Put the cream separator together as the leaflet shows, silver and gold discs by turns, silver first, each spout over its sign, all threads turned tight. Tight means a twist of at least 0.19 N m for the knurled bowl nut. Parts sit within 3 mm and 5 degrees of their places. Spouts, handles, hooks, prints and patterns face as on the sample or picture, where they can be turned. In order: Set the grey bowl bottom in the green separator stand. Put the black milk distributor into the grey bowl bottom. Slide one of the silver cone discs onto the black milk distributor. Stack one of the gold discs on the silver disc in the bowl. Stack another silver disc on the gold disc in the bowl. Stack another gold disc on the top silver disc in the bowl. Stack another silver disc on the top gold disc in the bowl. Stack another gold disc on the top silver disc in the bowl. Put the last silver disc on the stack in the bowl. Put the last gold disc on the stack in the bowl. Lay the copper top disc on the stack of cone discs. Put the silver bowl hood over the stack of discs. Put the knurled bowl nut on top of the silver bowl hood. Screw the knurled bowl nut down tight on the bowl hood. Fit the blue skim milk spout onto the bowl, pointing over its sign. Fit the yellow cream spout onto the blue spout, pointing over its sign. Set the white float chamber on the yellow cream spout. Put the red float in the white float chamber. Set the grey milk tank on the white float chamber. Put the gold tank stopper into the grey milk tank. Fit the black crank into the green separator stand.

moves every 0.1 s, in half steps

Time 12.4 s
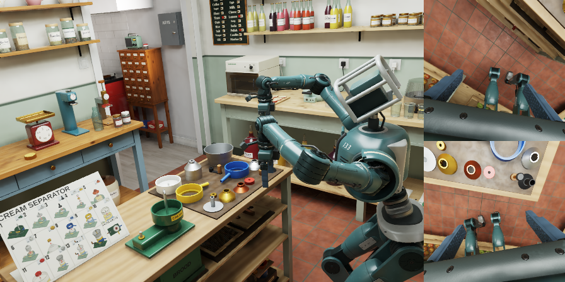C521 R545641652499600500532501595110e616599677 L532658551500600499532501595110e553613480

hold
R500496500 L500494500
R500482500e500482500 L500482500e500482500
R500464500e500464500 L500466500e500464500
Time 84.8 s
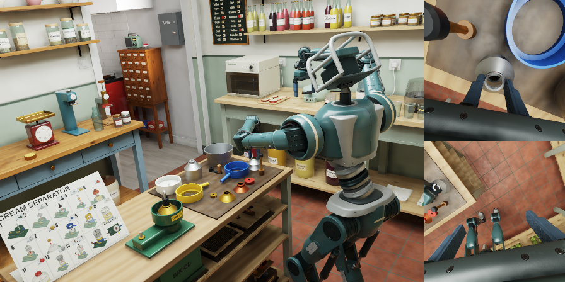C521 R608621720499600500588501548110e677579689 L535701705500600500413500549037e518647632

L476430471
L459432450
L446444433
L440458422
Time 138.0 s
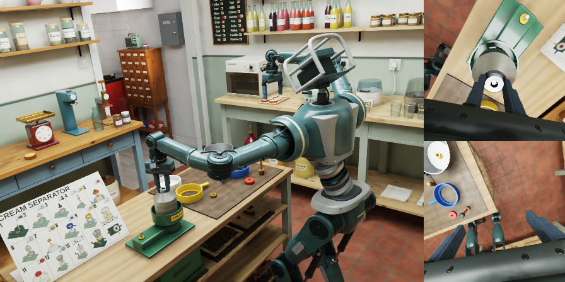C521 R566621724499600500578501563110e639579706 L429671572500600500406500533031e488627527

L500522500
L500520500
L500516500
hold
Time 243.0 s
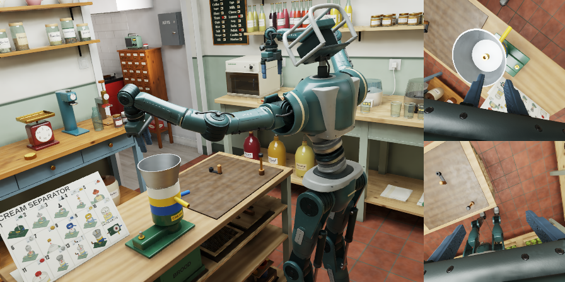C521 R566593724499600500578501563110e639551706 L423615554509597524469526409037e487592529

hold
hold
L505504516
L510512537
L517522561498500502500
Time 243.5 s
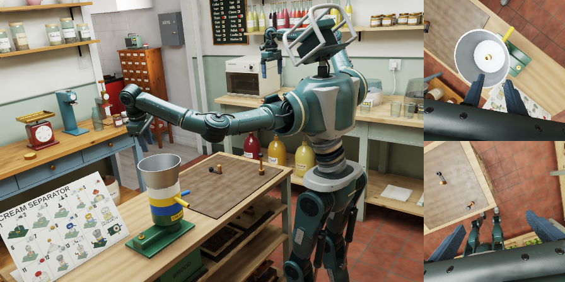C521 R566593724499600500578501563110e639551706 L424616557509597524469525408037e487593529

L521528579496500502504
L525532590496500502500
L527534596496500502500
L529534596e491494510
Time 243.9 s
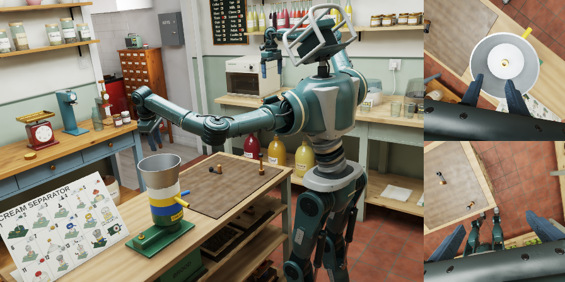C521 R566593724499600500578500563110e639551706 L430623576507598520468521408041e486595529

L531534596498500500500e487492515
L535534596496500500500e487488521
L539534596496500502500
L541534594498500502500
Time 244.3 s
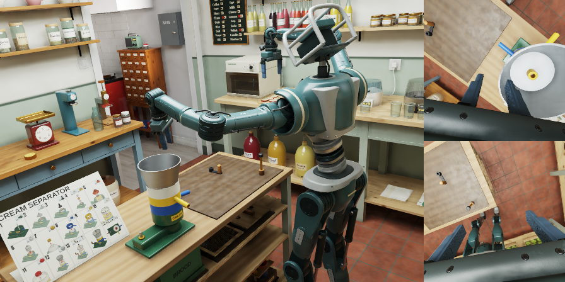C521 R566593724499600500578500563110e639551706 L437631596506598517468518407041e484593534

L545534591498500502500
L547536589496500502500
L551536587
L555534587498500500500
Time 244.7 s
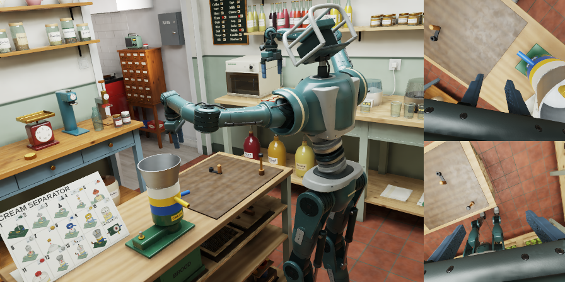C521 R566593724499600500578500563110e639551706 L446638613505599514468515406041e480588542

L557534583496500502500
L560534580496502502500
L564534578498502502500
L566534576498500502500
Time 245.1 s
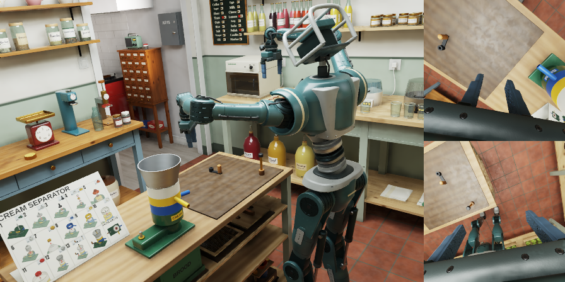C521 R566593724499600500578500563110e639551706 L460646633504599511467511406041e477584555

L568534574496500500500
L570536572496500500500e493482580
L570536570496500502500
L572534570496500502500
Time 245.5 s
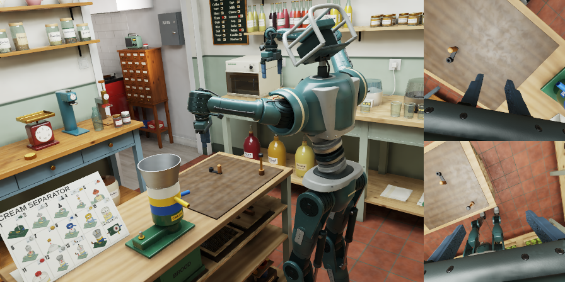C521 R566593724499600500578500563110e639551706 L476654649502600507467508406041e475581572

L572534570
L570534570498500502500
L570534570496500502500
L570536570496500502500e526504602
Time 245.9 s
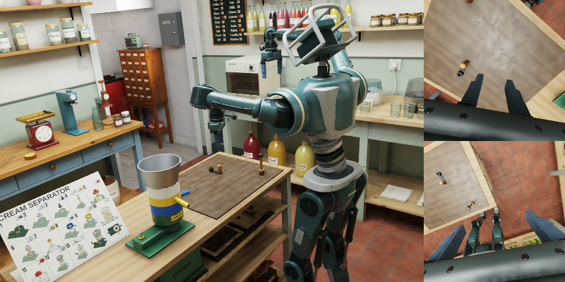C521 R566593724499600500578500563110e639551706 L491662664501600504467504406041e477581592

L570538570496500500500
L570540568496500500500
L568542566496500502500
L561544562
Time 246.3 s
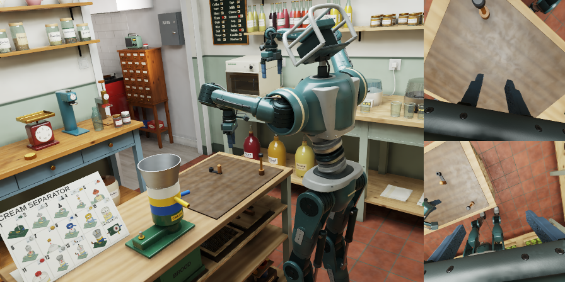C521 R566593724499600500578500563110e639551706 L506670679500600500467501406041e485585613

L553546553
L536540536500500500500
L519530519
L506516508
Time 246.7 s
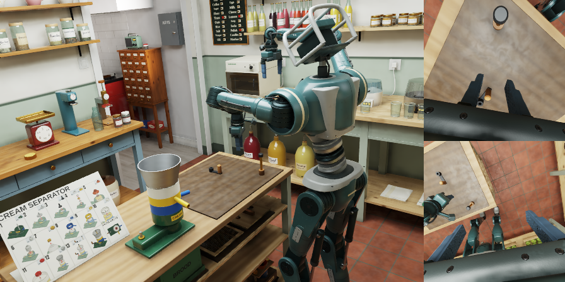C521 R566593724499600500578501563110e639551706 L514678687500600500467500406041e492591624

L500504502
hold
hold
B499500499
B490501489
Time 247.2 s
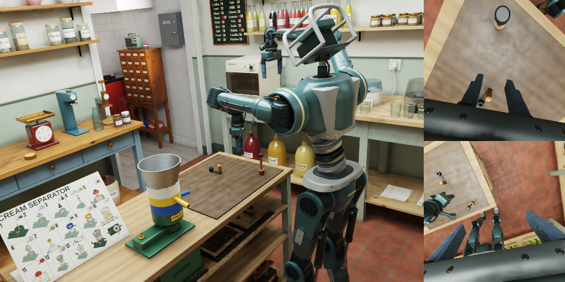C521 R566593724499600500578501563110e639551706 L515680687500600500467500406041e492592624

B475504472
B461507456
B456508449
B459507454
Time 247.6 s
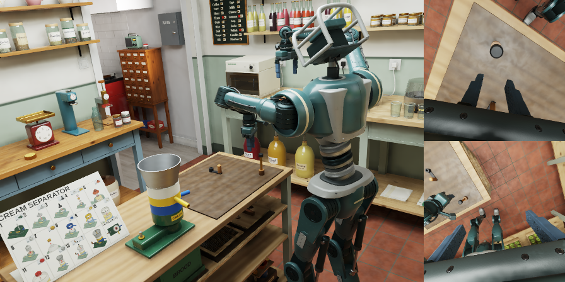C521 R588593714499600500585501553110e658551688 L533679684500600500456500410041e502592624

B472504468
B489502486
hold
hold
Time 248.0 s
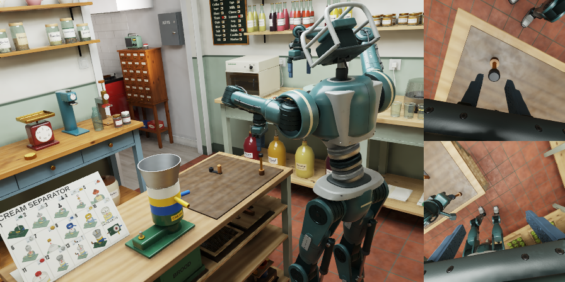C521 R598593708499600501588501548110e667551678 L541679681500600500451500413041e508592623

hold
hold
hold
hold
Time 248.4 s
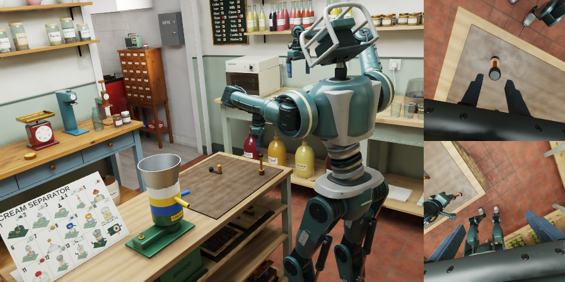C521 R598593709499600500588501548110e667551678 L541679682500600500451500413041e507592623

hold
hold
L500502500
L500516498
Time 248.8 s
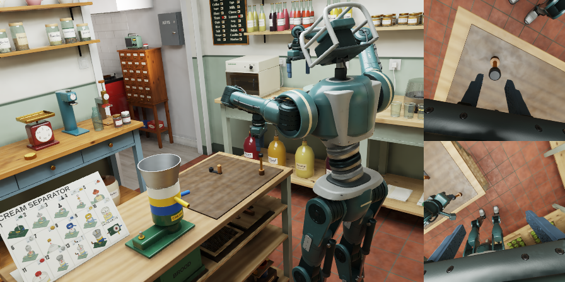C521 R598593709499600500588501548110e667551678 L541680682500600500451500413041e508592623

L502532498
L502538498
L500534500
L500528500
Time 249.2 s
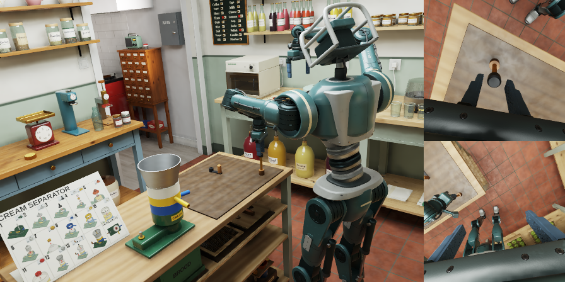C521 R598593709499600500588501548110e667551678 L541687681500600500451500413041e508596624

L500518500
L500510500
hold
hold
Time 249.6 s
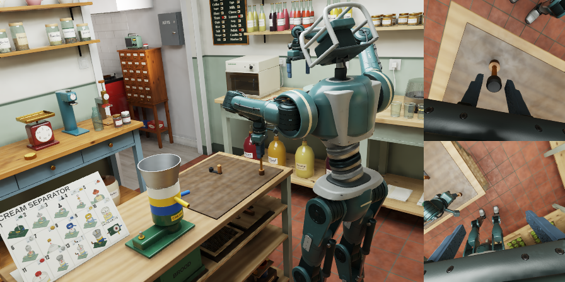C521 R598593709499600500588501548110e667551678 L541690681500600500451500413041e509598624

L500498500500500500476
hold
hold
hold
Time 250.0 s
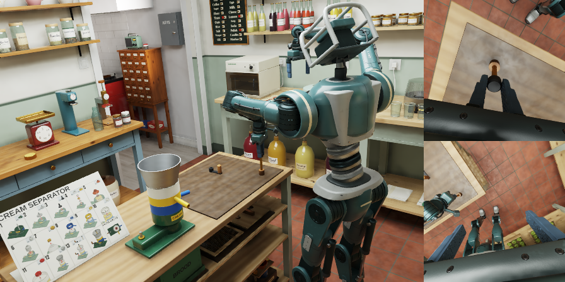C521 R598593709499600500588501548110e667551678 L541689681500600500451500413025e509598624

hold
hold
L500484500
L500464500
L500450500
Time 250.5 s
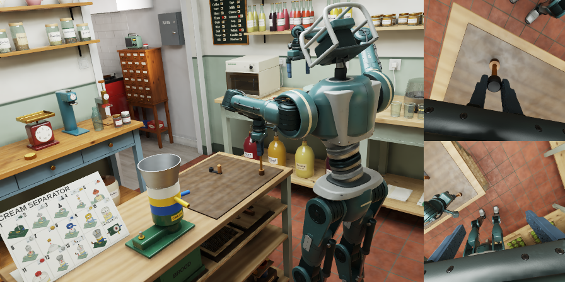C521 R598593709499600500588501548110e667551678 L541686681500600500451500413025e508596624

L498442498
L494428496
L491412489
L481402481
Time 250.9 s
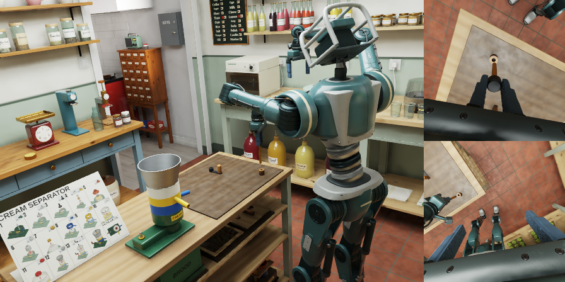C521 R598593709499600500588501548110e667551678 L540670680500600500451500413025e505587620

L472400470
L460406460
L451416451e464450434
L441428443
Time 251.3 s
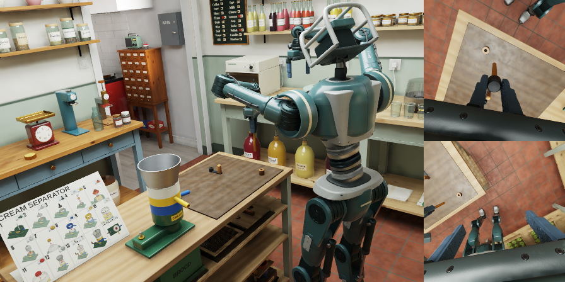C521 R598593709499600500588501548110e667551678 L532650672500600500451500413025e498575608

L433436438
L430446434
L428456430
L426462428
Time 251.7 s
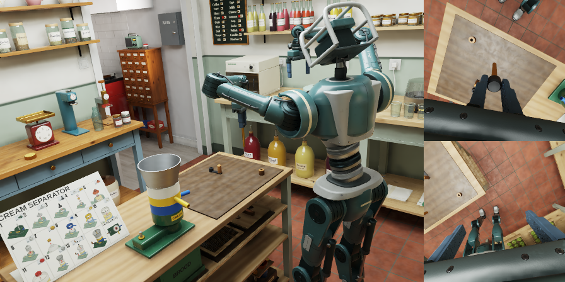C521 R598593709499600500588501548110e667551678 L517638658500600500451501413025e489571589

L424464426
L422468425e479506407
L422468425
L424466426
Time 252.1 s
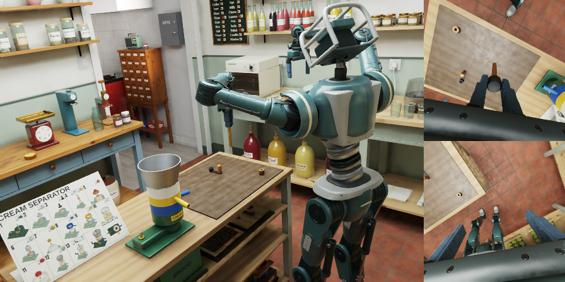C521 R598593709499600500588501548110e667551678 L500630642501600500451501413025e483573568

L422468427
L422468427
L422466425
L422466425
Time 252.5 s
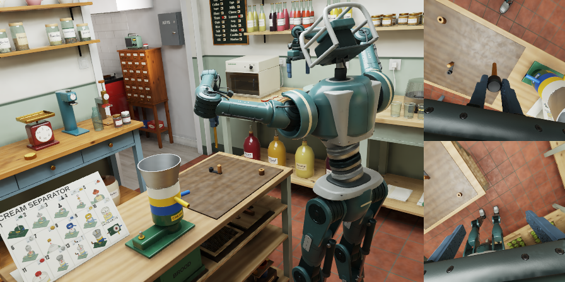C521 R598593709499600500588501548110e667551678 L484623626501600500451501413025e482580551

L422468425
L422466427e507522452
L422466427e508516458
L422466427
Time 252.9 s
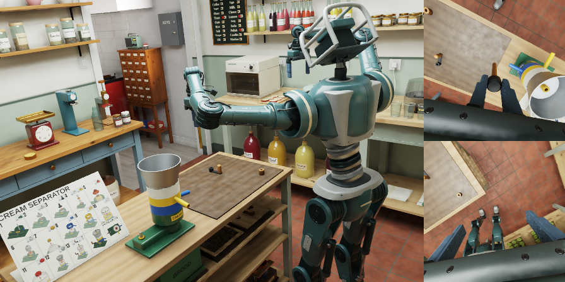C521 R598593709499600500588501548110e667551678 L467616610501600500451501413025e483585540

L422468427
L426470430
L430474434e509488482
L430478434e511476483
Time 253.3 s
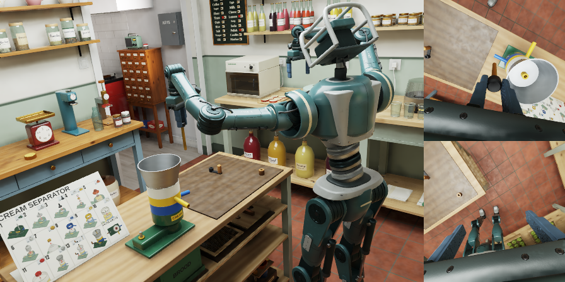C521 R598593709499600500588501548110e667551678 L453611596502600500451501413025e485587536

L422480425e511478485
L420498423
L420518425
L433546438e498532494
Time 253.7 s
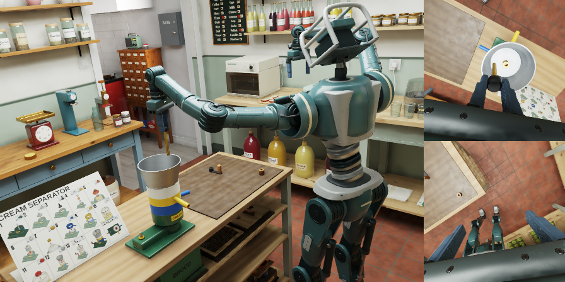C521 R598593709499600500588501548110e667551678 L435610579502600500451501413025e486586534

L452568457e496546492
L471568474e499544490
L487552489
L496528498500500502500
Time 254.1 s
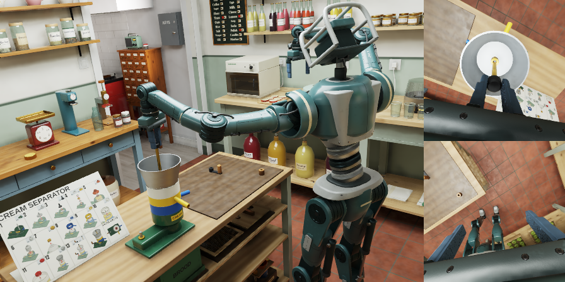C521 R598593709499600500588500548110e667551678 L428623572501600500451501413025e485594532

hold
hold
L500500500
hold
hold
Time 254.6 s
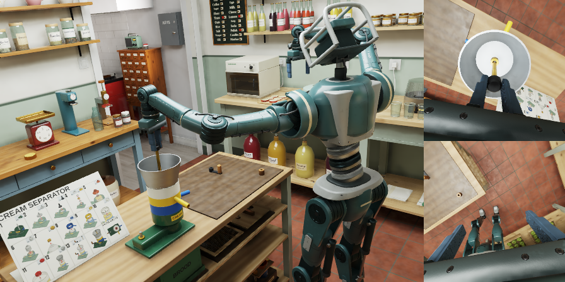C521 R598593709499600500588501548110e667551678 L428624572501600500451500413025e485595531

L502508500
L504514498
L502518498
L500518500
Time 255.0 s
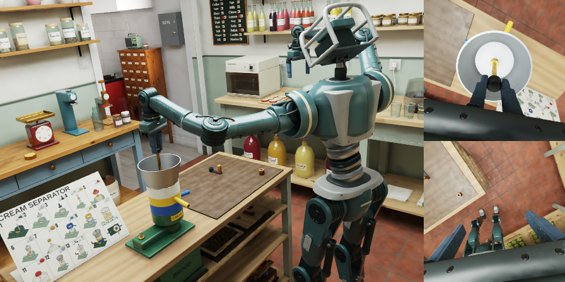C521 R598593709499600500588501548110e667551678 L429627572501600500451500413025e486597530

L500520500
L500520500500500498500
L500516500
L500512500
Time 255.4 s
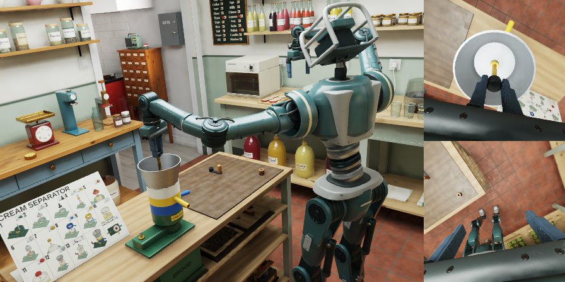C521 R598593709499600500588501548110e667551678 L429631572502600500451501413025e486598530

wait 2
L500500500
hold
L500500500500500500516
hold
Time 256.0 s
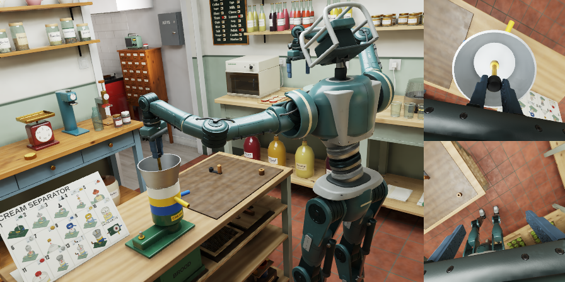C521 R598593709499600500588501548110e667551678 L429632572502600500451501413027e486598530

hold
hold
L500498500
L502482502
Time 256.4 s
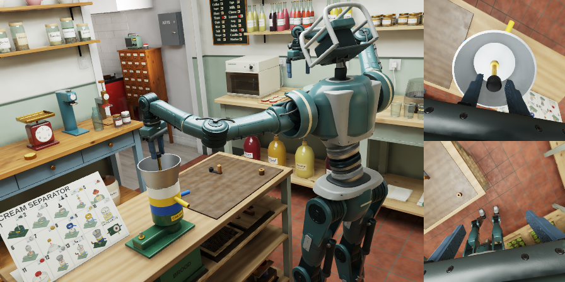C521 R598593709499600500588501548110e667551678 L429632572502600500451501413041e486598530

L502466504500502500500
L503464510500510500500
L507470516500522502500
L507482518500530502500
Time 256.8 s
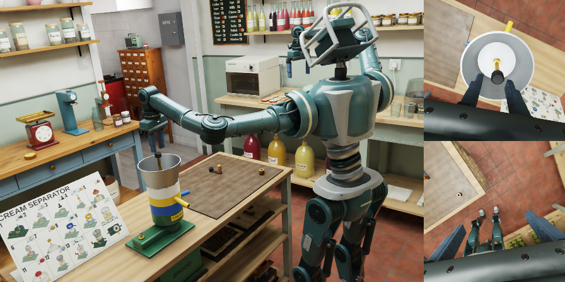C521 R598593709499600500588501548110e667551678 L430625574501600500444500417041e485595531

L505492516500534500500
L505498514500536500500
L505500514500536500500
L505500516500538500500
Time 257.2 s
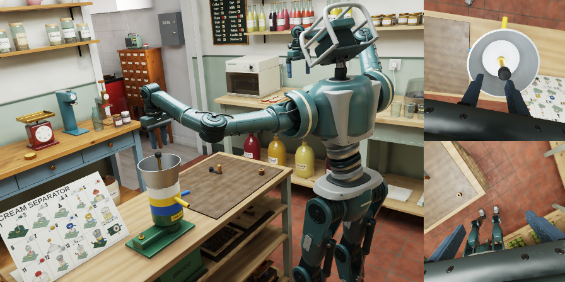C521 R598593709499600500588501548110e667551678 L431624577501600499424500434041e485594533

L505502516500538500500
L507504514500536500500
L507504514500536502500
L505504514500536502500
